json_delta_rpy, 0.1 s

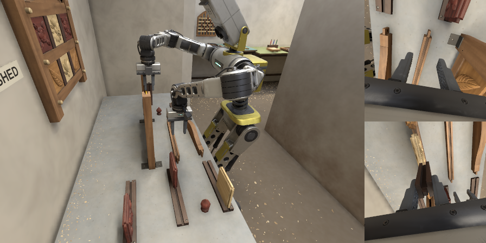R 478 28 341, 2 2 -100, -100 0 -2, 25. L 359 206 183, 0 0 -100, 100 0 0, 46. Base. Camera 509 930 695, -19 -83 -53, -98 21 3

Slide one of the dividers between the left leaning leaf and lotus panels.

{"right": {"position": {"x": 5.6, "y": 14.4, "z": -7.8}, "rotation": {"roll": -0.5, "pitch": 0.0, "yaw": -0.2}, "grip": 0.00}}
